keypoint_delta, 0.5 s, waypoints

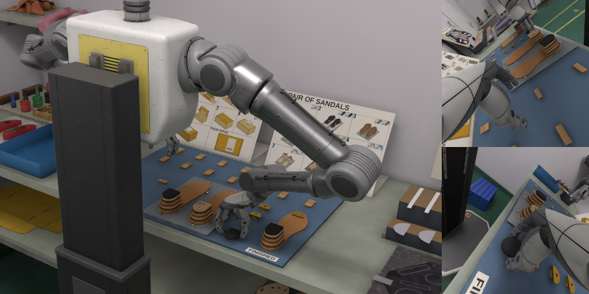R 58 960 1531, 0 100 0, -85 0 53, 49, tips 13 18 134, 26 83 136, 7 83 135, -11 43 71. L -191 871 1924, 0 100 0, -85 0 53, 75, tips 11 -5 134, 26 -96 136, 7 -96 136, -11 -44 71. Base. Camera 989, 1 41 91, 100 -3 0

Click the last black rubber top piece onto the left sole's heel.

R500501500486500508512500492t501504500i500492500m500492500r500501500 L500500500t500500500i500500500m500500500r500500500 B500500500
